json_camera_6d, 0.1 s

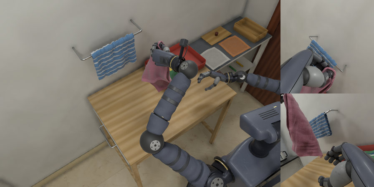R 371 -50 1340, -76 65 4, -65 -75 10, 44, tips 15 17 124, 21 76 125, 4 76 125, -13 76 122, -28 79 110. L 91 -218 1032, 6 -60 80, 100 -3 -9, 0, tips 19 -48 121, 21 -59 126, 4 -51 123, -13 -50 122, -27 -52 109. Base. Camera 2099, -8 -58 -81
{"right": {"position": [0.371, -0.050, 1.340], "rotation": [-0.099, -0.053, -0.994, -0.648, -0.754, 0.104], "gripper": 0.044, "thumb": [0.015, 0.017, 0.124], "index": [0.021, 0.076, 0.125], "middle": [0.004, 0.076, 0.125], "ring": [-0.013, 0.076, 0.122], "little": [-0.028, 0.079, 0.110]}, "left": {"position": [0.091, -0.218, 1.032], "rotation": [-0.073, -0.800, -0.596, 0.996, -0.025, -0.088], "gripper": 0.000, "thumb": [0.019, -0.048, 0.121], "index": [0.021, -0.059, 0.126], "middle": [0.004, -0.051, 0.123], "ring": [-0.013, -0.050, 0.122], "little": [-0.027, -0.052, 0.109]}, "base": [0.000, 0.000, 0.000]}

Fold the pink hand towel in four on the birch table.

{"right": {"position": [0.371, -0.050, 1.341], "rotation": [-0.099, -0.052, -0.994, -0.648, -0.755, 0.104], "gripper": 0.044, "thumb": [0.015, 0.018, 0.124], "index": [0.021, 0.076, 0.125], "middle": [0.004, 0.076, 0.125], "ring": [-0.012, 0.076, 0.122], "little": [-0.028, 0.079, 0.110]}, "left": {"position": [0.090, -0.217, 1.032], "rotation": [-0.074, -0.799, -0.597, 0.996, -0.027, -0.088], "gripper": 0.000, "thumb": [0.021, -0.079, 0.101], "index": [0.019, -0.032, 0.114], "middle": [0.005, -0.044, 0.119], "ring": [-0.013, -0.051, 0.122], "little": [-0.027, -0.052, 0.109]}, "base": [0.000, 0.000, 0.000]}
